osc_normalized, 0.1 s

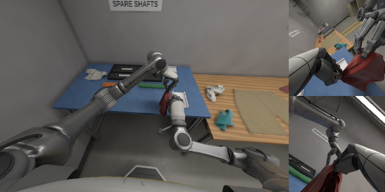R 507 -117 192, 87 1 -49, 49 1 87, 0, tips 17 44 136, 26 55 136, 4 53 135, -11 51 132. L 614 -122 179, 0 -3 -100, -1 100 -3, 0, tips 16 -36 133, 25 -50 134, 7 -50 135, -11 -51 132. Base. Head 5 48. Camera 134 5 630, 66 6 -75, 9 -100 0

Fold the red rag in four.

[0.000, -0.030, 0.023, 0.001, 0.009, -0.003, 0.99, 0.000, 0.000, 0.000, 0.000, 0.000, 0.000, 0.000, 0.000, 0.000, 0.000, 0.000, 0.000, -0.001, -0.032, 0.020, 0.005, 0.004, -0.008, 1.00, 0.000, 0.000, 0.000, 0.000, 0.000, 0.000, 0.000, 0.000, 0.000, 0.000, 0.000, 0.000, 0.000, 0.000, 0.000, 0.000, 0.000]
